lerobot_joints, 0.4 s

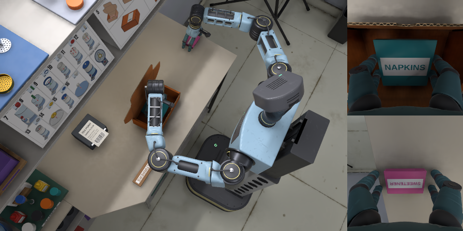R joints 69 58 -72 77 79 -88 -69, 530 -388 14, 0 0 -100, 5 100 0, 104, tips 18 -60 131, 19 60 131, -19 60 131, -19 -60 131. L joints 76 21 -78 84 76 -96 -27, 502 54 50, -1 0 -100, -3 100 0, 105, tips 18 61 131, 19 -61 131, -19 -61 131, -19 61 131. Torso joints 679. Base. Camera 225 529 1491, 12 -31 -94, -88 -48 5
{"right_j1.pos": 68.7, "right_j2.pos": 57.9, "right_j3.pos": -71.7, "right_j4.pos": 77.2, "right_j5.pos": 79.2, "right_j6.pos": -87.6, "right_j7.pos": -69.2, "right_grip.pos": 93, "right_thumb_x.pos": 18.2, "right_thumb_y.pos": -60.0, "right_thumb_z.pos": 130.7, "right_index_x.pos": 18.6, "right_index_y.pos": 59.8, "right_index_z.pos": 131.1, "right_middle_x.pos": -18.6, "right_middle_y.pos": 60.0, "right_middle_z.pos": 131.0, "right_ring_x.pos": -18.6, "right_ring_y.pos": -59.9, "right_ring_z.pos": 130.8, "left_j1.pos": 76.3, "left_j2.pos": 20.7, "left_j3.pos": -78.1, "left_j4.pos": 84.0, "left_j5.pos": 76.5, "left_j6.pos": -95.7, "left_j7.pos": -26.8, "left_grip.pos": 94, "left_thumb_x.pos": 18.5, "left_thumb_y.pos": 60.5, "left_thumb_z.pos": 131.4, "left_index_x.pos": 18.6, "left_index_y.pos": -60.8, "left_index_z.pos": 131.2, "left_middle_x.pos": -18.6, "left_middle_y.pos": -60.9, "left_middle_z.pos": 131.5, "left_ring_x.pos": -18.6, "left_ring_y.pos": 60.6, "left_ring_z.pos": 131.2, "t1.pos": 678.9, "forward.pos": 0.0, "left.pos": 0.0, "turn_left.pos": 0.0}

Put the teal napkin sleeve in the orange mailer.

{"right_j1.pos": 68.7, "right_j2.pos": 57.9, "right_j3.pos": -71.6, "right_j4.pos": 77.2, "right_j5.pos": 79.2, "right_j6.pos": -87.5, "right_j7.pos": -69.2, "right_grip.pos": 93, "right_thumb_x.pos": 18.1, "right_thumb_y.pos": -60.1, "right_thumb_z.pos": 130.7, "right_index_x.pos": 18.6, "right_index_y.pos": 60.3, "right_index_z.pos": 130.7, "right_middle_x.pos": -18.6, "right_middle_y.pos": 60.8, "right_middle_z.pos": 131.0, "right_ring_x.pos": -18.6, "right_ring_y.pos": -60.8, "right_ring_z.pos": 130.9, "left_j1.pos": 73.1, "left_j2.pos": 20.7, "left_j3.pos": -79.7, "left_j4.pos": 83.2, "left_j5.pos": 73.7, "left_j6.pos": -92.2, "left_j7.pos": -27.3, "left_grip.pos": 81, "left_thumb_x.pos": 18.5, "left_thumb_y.pos": 54.5, "left_thumb_z.pos": 132.9, "left_index_x.pos": 18.6, "left_index_y.pos": -50.9, "left_index_z.pos": 133.5, "left_middle_x.pos": -18.6, "left_middle_y.pos": -51.5, "left_middle_z.pos": 133.5, "left_ring_x.pos": -18.6, "left_ring_y.pos": 50.0, "left_ring_z.pos": 133.6, "t1.pos": 679.0, "forward.pos": 0.0, "left.pos": 0.0, "turn_left.pos": 0.0}
